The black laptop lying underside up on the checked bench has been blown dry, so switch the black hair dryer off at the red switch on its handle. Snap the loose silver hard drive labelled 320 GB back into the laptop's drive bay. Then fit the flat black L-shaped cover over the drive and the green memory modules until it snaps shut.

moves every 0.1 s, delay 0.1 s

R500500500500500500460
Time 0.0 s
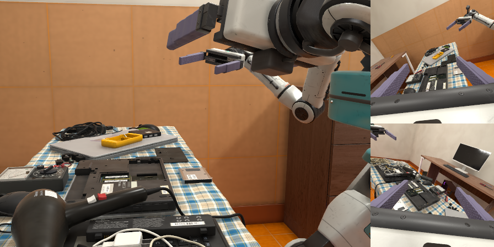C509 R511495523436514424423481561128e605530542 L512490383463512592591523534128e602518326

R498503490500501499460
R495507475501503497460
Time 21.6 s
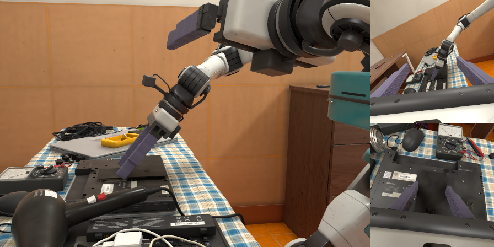C509 R463556449437577490485500599074e534491524 L512490383463512592591523534128e602518326

R500503500500500500510
R500500500500500500507
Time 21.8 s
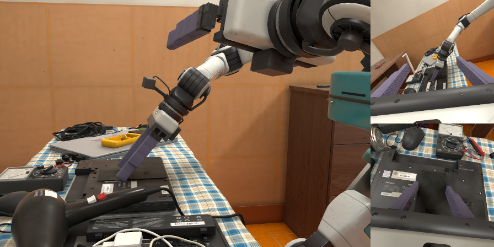C509 R463557449437577490485500599074e534491524 L512490383463512592591523534128e602518326

hold
hold
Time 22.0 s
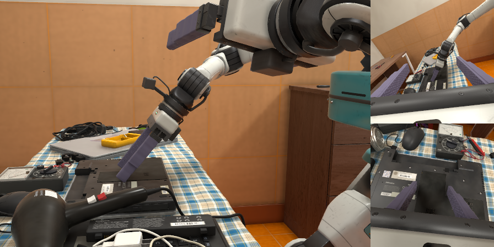C509 R463557449437577490485500599084e534491524 L512490383463512592591523534128e602518326

hold
R500497500
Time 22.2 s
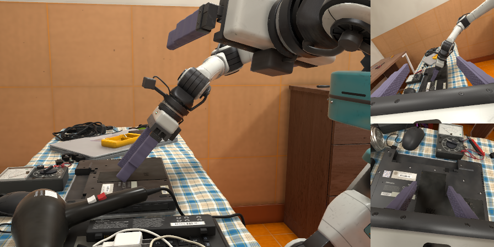C509 R463557449437577490485500599081e534491524 L512490383463512592591523534128e602518326

R501494502500500500460
R506494512500500500460
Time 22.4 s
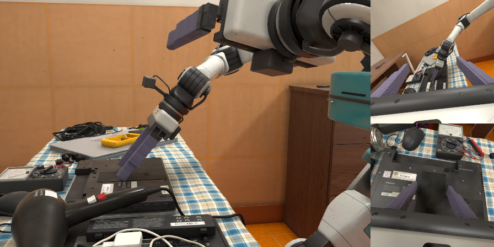C509 R463556449437577490485500599071e534490524 L512490383463512592591523534128e602518326

R511495522500500500460
R513499528
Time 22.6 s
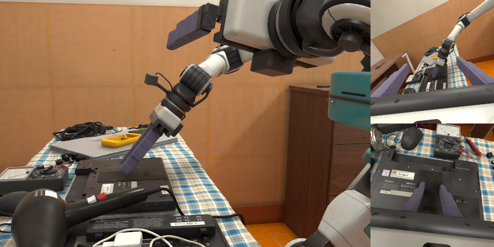C509 R465555452437577490485500599031e534490526 L512490383463512592591523534128e602518326

R513502526
R508505515
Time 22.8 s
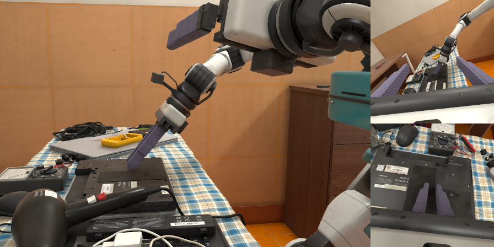C509 R468555459437577490485500599020e537489532 L512490383463512592591523534128e602518326

R503506505
R500509501
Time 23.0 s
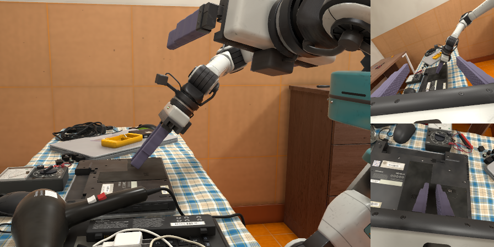C509 R470556461437577490485500599020e539489536 L512490383463512592591523534128e602518326

R500511500
R501514500
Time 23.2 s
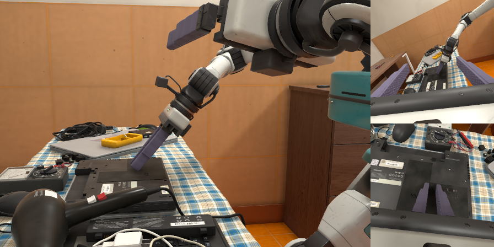C509 R470557461436577490485500599020e539490536 L512490383463512592591523534128e602518326

R501520500
R501521500
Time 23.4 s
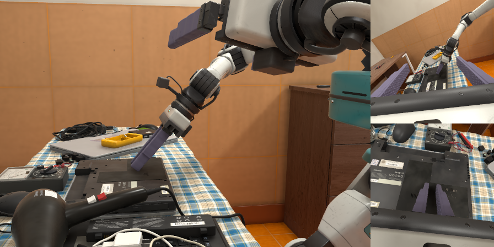C509 R470557461435576490485500599020e539491536 L512490383463512592591523534128e602518326

hold
hold
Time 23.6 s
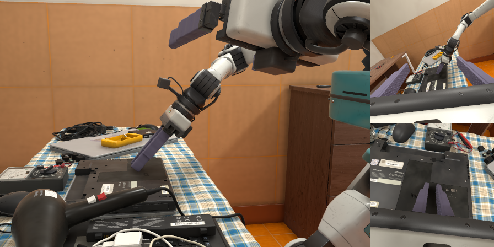C509 R470558461435575490485500599020e540491536 L512490383463512592591523534128e602518326

hold
R501504500e498495500
R503488502500500497540e498488504
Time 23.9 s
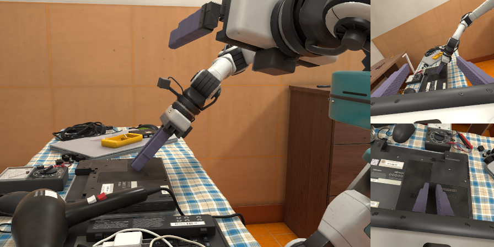C509 R470558461435575490485500599020e540491536 L513490383463512592591523534128e602518326

R509470508500500498540e502483513
R515458514500500500540e507481521
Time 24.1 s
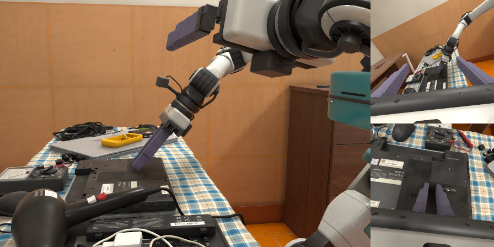C509 R470556462437577491485500599020e539489537 L512490383463512592591522534128e602519326

R521462521500500500540e512480526
R525467524500500500540
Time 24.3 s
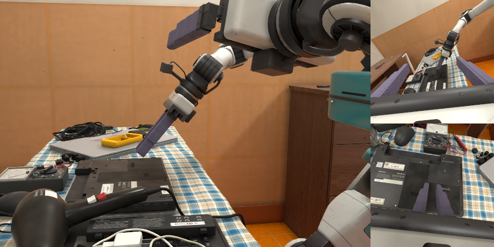C509 R474547465437577490485500599020e541485541 L512490383463512592591523534128e602518326

R526469524500500500540
R524472524500500499540
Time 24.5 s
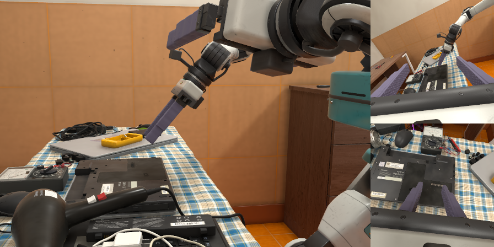C509 R479539470437577490485500599060e544481548 L512490383463512592591523534128e602518326

R521476521500500499540
R518480516501500500534
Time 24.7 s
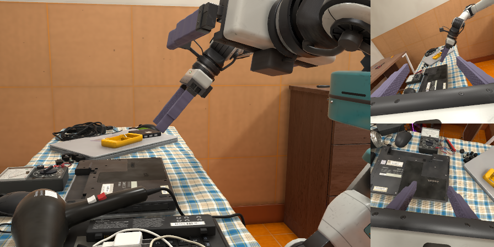C509 R485533475437577490485500599094e549477554 L512490383463512592591523534128e602518326

R510489509
R503497504
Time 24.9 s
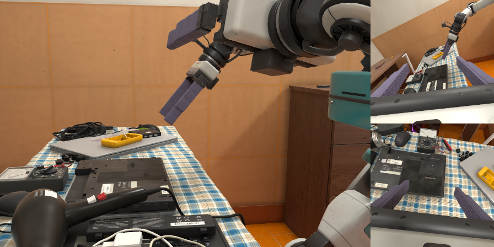C509 R489528479437577490484500599128e553475557 L512490383463512592591523534128e602518326

hold
hold
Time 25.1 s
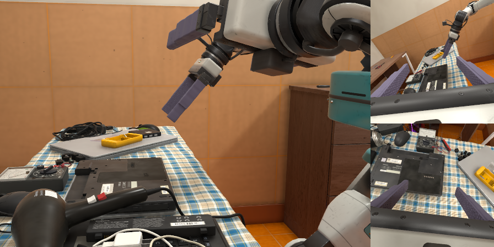C509 R490528480437577490485500599128e553475558 L512490383463512592591523534128e602518326

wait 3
R499500499
hold
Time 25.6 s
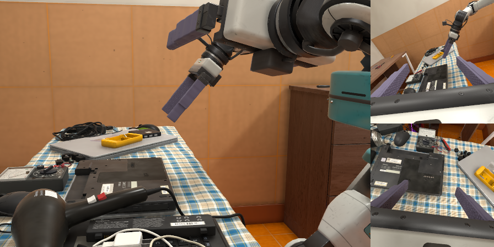C509 R490528480437577491485500599128e553475558 L512490383463512592591523534128e602518326

hold
hold
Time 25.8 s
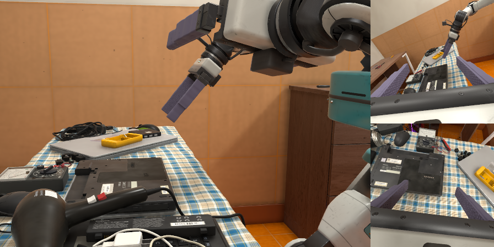C509 R489528479437577491485499599128e553475558 L512490383463512592591523534128e602518326

hold
hold
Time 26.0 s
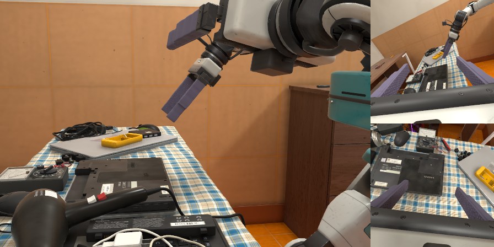C509 R489528479437577491485500599128e553475558 L512490383463512592591523534128e602518326

hold
hold
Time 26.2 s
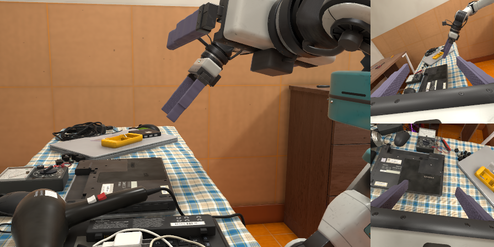C509 R489528479437577491485500599128e553475558 L512490383463512592591523534128e602518326

hold
hold
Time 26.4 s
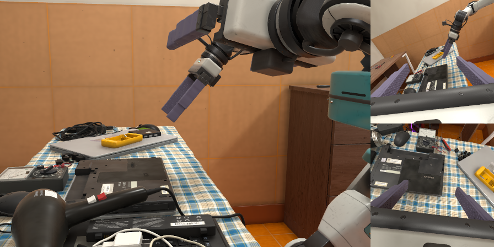C509 R489528479437577491485500599128e553475558 L512490383463512592591523534128e602518326

done
